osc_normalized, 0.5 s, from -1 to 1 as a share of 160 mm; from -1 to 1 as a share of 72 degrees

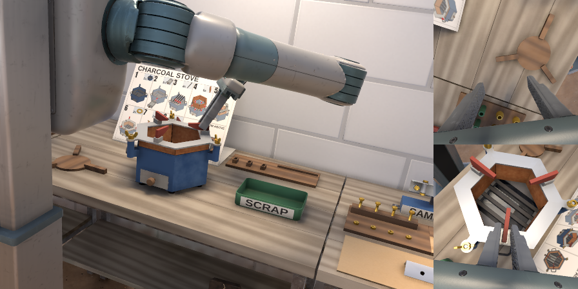R 516 -156 184, -24 40 -88, 87 50 0, 18. L 454 294 187, 0 0 -100, -87 -50 0, 82. Base. Camera -647 -620 589, 88 31 -35, 37 -92 11

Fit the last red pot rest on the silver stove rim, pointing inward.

[-0.014, -0.038, 0.206, -0.006, -0.006, 0.000, 0.72, 0.000, 0.000, 0.000, 0.000, 0.000, 0.000, -0.27, 0.000, 0.000, 0.000]
